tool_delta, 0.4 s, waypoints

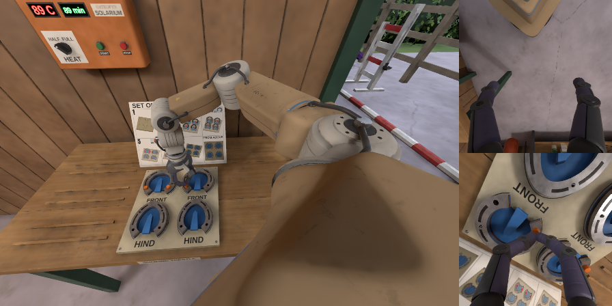R -174 543 389, 0 100 0, -77 0 -64, 0, tips 0 -6 146, 0 7 146. L -413 515 -183, 0 100 0, 10 0 -100, 126, tips 0 74 147, 0 -73 147. Base. Head -56 44. Camera 611, 0 70 72, 100 0 0

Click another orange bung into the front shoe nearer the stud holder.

R500500508t500503499i500496498 L500500500500500500500t500500500i500500500 B500500500
